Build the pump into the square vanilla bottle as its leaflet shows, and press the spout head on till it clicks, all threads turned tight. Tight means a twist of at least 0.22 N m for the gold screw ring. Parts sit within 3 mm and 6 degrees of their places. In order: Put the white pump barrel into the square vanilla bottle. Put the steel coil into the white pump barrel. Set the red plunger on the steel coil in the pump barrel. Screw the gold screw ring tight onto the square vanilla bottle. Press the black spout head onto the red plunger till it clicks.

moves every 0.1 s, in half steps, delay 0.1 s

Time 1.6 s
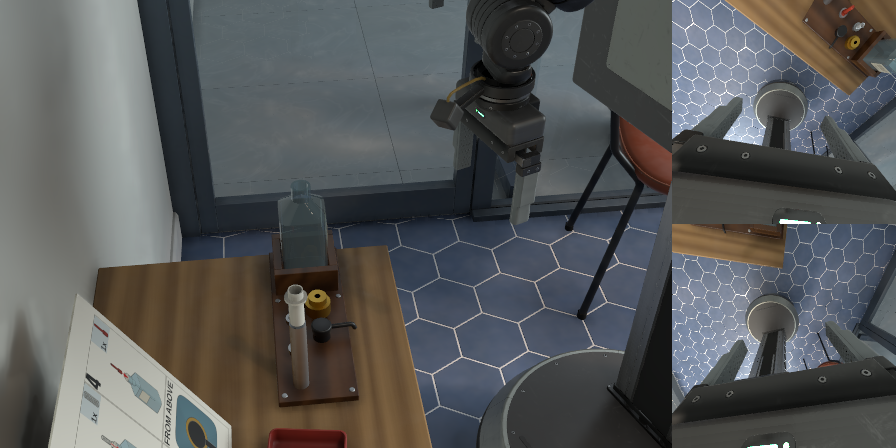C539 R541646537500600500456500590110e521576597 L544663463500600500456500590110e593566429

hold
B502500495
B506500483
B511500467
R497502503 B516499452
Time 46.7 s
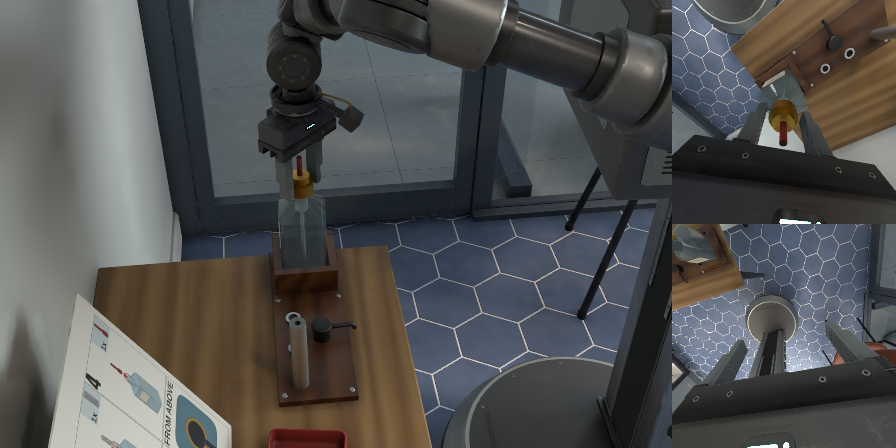C539 R534646571500600500496500600110e540576634 L485697511500600500452500412047e514602462

L500498500500380500500e491524489
L500500500500380500500
L502500501500380500500
L500500500500380500500e494520492
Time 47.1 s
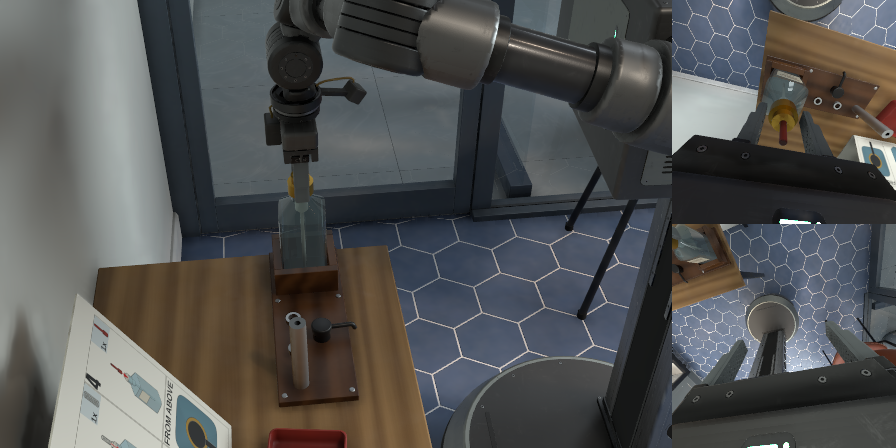C539 R534646571500600500496500600110e539576634 L485697511500600500531500405047e512607459

L500500500500380500500e499506497
L498500499500382500500e501502498
L500500500500380500500e501500498
L500500500500378500500e501500498
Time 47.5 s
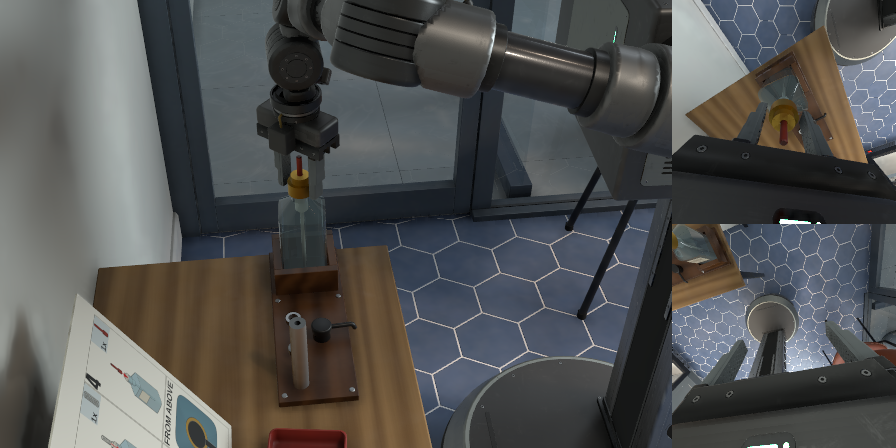C539 R534646571500600500496500600110e540576634 L485697511500600500591500458047e512608459

L500500500500380500500e501498498
L500500500500380500500e502494501
L500500500500380500500e502494501
L500500500500380500500e501496503
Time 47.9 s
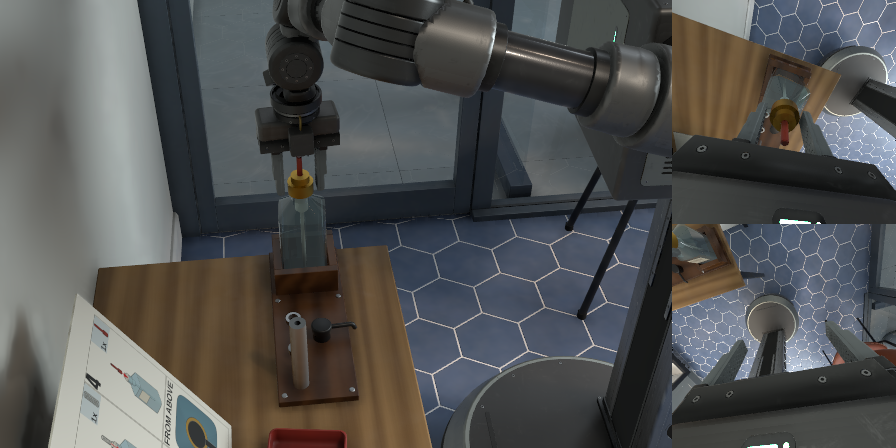C539 R534646571500600500496500600110e540576634 L485697511499600500592501538047e512608459

L503500499500384500500e500500500
L501498498500406500500
L500500500500430500481
L500500500502456501500
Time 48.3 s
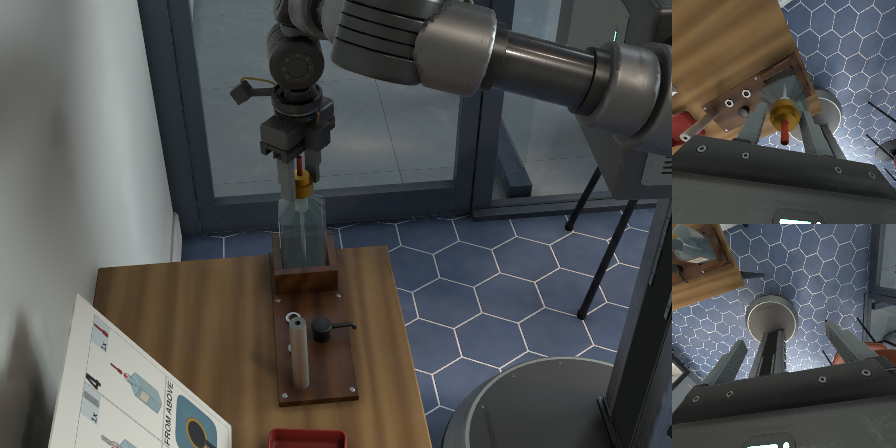C539 R534646571500600500496500600110e540576634 L485697510499600500550501587047e512609459

L500500500500474500500
hold
L500500500500496500500
hold
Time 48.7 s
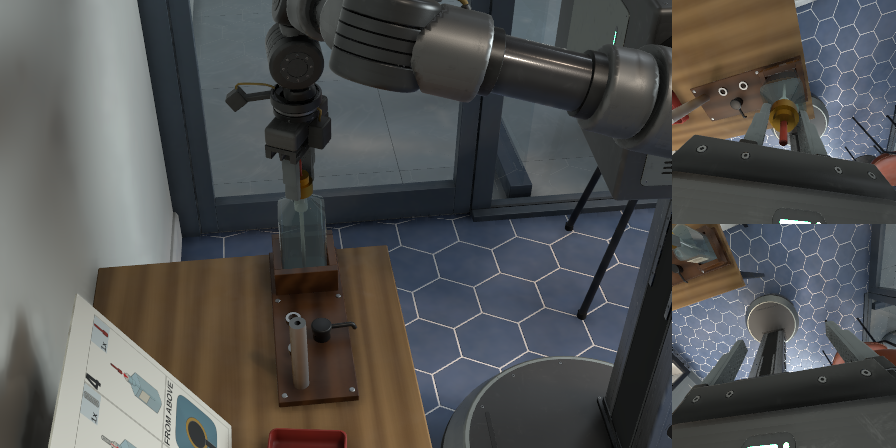C539 R534646571500600500496500600110e540576634 L485697511499600500539500592037e511610459

hold
hold
hold
hold
L503500499500530500500
